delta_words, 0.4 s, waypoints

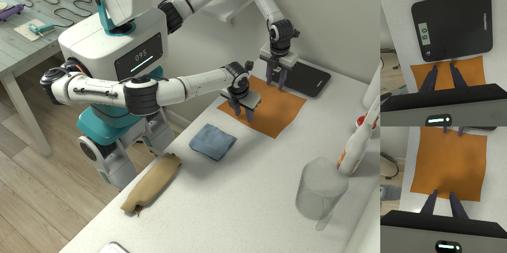R 170 898 874, 21 94 27, 78 1 -63, 40. L 309 900 1045, 8 99 11, 78 1 -63, 40. Base. Camera 1837, -2 74 68, 100 3 0

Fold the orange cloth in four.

R down 12 L right 2 down 12 away 2 B500500500
